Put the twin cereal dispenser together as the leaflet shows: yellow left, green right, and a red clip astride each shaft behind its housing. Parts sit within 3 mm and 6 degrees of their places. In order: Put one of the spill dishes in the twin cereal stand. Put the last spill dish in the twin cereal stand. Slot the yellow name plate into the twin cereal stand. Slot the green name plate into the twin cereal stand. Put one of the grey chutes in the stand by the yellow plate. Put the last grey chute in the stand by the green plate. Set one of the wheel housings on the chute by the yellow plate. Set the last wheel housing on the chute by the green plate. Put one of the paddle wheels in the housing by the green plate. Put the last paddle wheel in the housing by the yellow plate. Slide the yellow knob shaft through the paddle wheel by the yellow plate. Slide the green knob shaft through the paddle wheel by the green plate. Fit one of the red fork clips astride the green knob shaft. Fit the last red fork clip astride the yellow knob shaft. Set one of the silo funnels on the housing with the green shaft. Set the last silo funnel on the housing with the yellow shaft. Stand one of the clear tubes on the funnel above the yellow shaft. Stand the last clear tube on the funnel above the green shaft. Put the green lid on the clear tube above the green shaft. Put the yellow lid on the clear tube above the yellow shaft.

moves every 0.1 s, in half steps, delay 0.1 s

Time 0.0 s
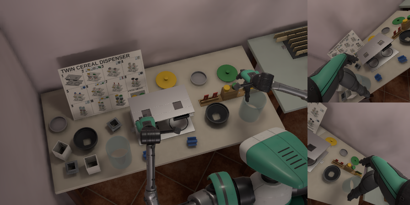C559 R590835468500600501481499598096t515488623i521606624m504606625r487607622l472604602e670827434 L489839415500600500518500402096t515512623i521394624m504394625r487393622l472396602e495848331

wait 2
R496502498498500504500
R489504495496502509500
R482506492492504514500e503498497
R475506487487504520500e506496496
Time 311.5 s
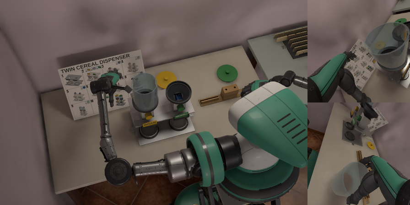C559 R615886483500600500403500524096t515482620i521607624m504606625r487602621l472601604e706821432 L451833463500600500483500401096t515526615i521380615m504380616r488379613l472384593e461803361

Rt500515503i500485504m500490501r500495501l500499501
Rt499515503m500489501l500498501
hold
hold
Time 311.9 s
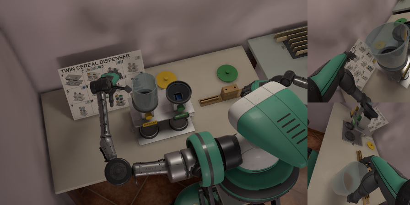C559 R615886483500600500403500524096t516485621i521606624m504606625r487601622l472599605e706821432 L451833463500600500483500401096t515526615i521380615m504380616r488379613l472384593e461803361

R500480500
R498460499
R485436500
R470422500t496515502r501496501
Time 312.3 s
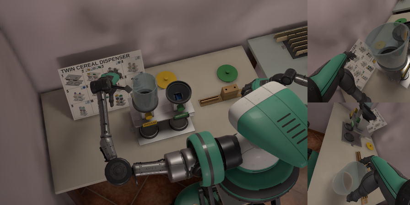C559 R615880483500600500403500524096t517485622i521607624m504606625r487601622l472598606e706819432 L451833464500600500483500401096t515526615i521380615m504380616r488379613l472384593e461803361

R456412501502498501500
R447410501501496503500
R439412500
R435414498499496502500t495514501r501496501
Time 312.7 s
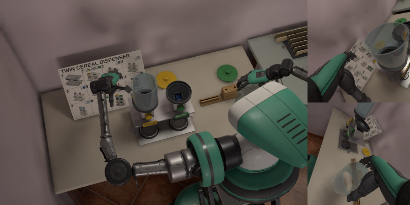C559 R605862483499600500403499523096t516485622i521607624m504606625r487602622l472598606e702826437 L451832463500600500483500401096t515526615i521380615m504380616r488379613l472384593e461803361

R434416498
R431418499501496503500
R426420499501494503500
R425422496501494503500
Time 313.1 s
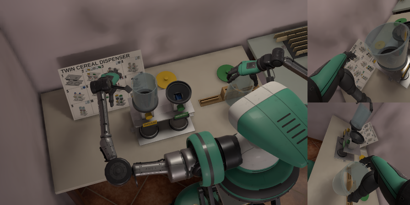C559 R590844483498600500402498520096t514485621i521607624m504607625r488602622l472598606e687835452 L451833464500600500483500401096t515526615i521380615m504380616r488379613l472384593e461803361

R424424495501494503500
R421426497501494503500t498513502r501496501
R419430496501494503500
R417434495500494504500
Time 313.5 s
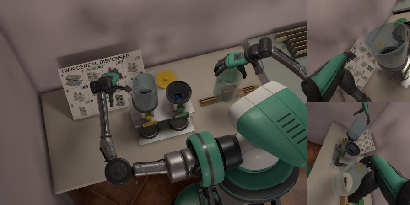C559 R574828482497600500401497515096t514485621i521606624m504606625r488602622l472598606e668833467 L451833464500600500483500401096t515526615i521380615m504380616r488379613l472384593e461803361

R414438492500492504500t499514503i499486504r500497500
R411442490502492505500
R407448488502492505500
R405456488502490505500
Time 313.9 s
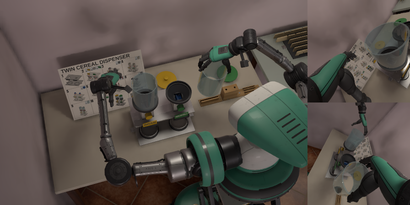C559 R555816480495600500401495510096t515485621i521607624m504606625r487602622l472598606e648824475 L451833464500600500483500401096t515526615i521380615m504380616r488379613l472384593e461803361

R401466488501490507500
R400476490501490507500
R407494493502490505500
R421508497502492505500
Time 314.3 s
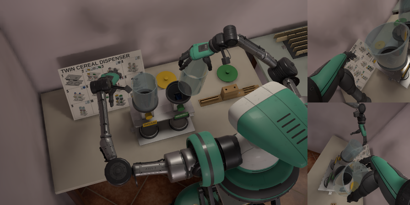C559 R533809477492600500400492502096t515485622i521607624m504606625r487602621l472598606e629817476 L451833463500600500483500401096t515526615i521380615m504380616r488379613l472384593e461803361

R448522499
R476530501501498503500t498513502i499485504m501490502r501496501
R495522502
hold
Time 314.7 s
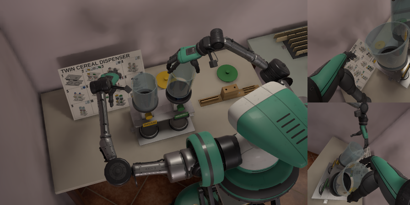C559 R523814477491600500400491499096t515485622i521606624m504606625r487602622l472598606e620817474 L450833463500600500483500401096t515526615i521380615m504380616r488379613l472384593e461803361

R502498501499500502500
R501498498
hold
R499502497
